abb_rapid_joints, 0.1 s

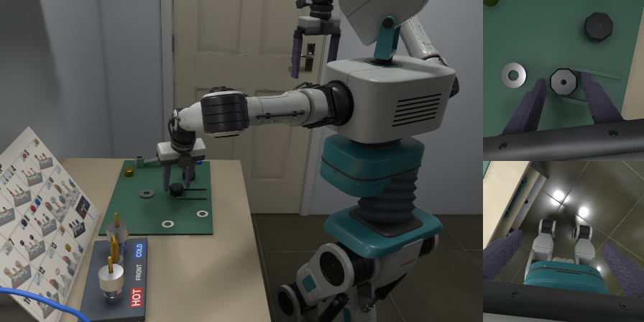R joints 133 6 -86 90 -47 98 -92, 302 40 362, 0 0 -100, 0 -100 0, 128. L joints 60 111 -82 122 85 -47 8, 335 489 46, 35 -4 -94, -10 -99 0, 55. Torso joints 332. Base. Camera -692 910 685, 76 -48 -45, -51 -86 6
T_ROB_R: MoveAbsJ [132.5,6.3,-85.7,89.8,-47.3,97.5,-91.9], vmax, fine, tool0;
T_ROB_R: g_MoveTo 128.0;
T_ROB_L: MoveAbsJ [59.8,111.1,-82.1,122.4,84.8,-46.7,8.2], vmax, fine, tool0;
T_ROB_L: g_MoveTo 55.2;
Set_torso [331.7];
Set_base [0.0,0.0,0.0];

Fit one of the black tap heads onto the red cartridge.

T_ROB_L: MoveAbsJ [58.6,109.9,-83.9,121.6,82.7,-44.2,9.3], vmax, fine, tool0;
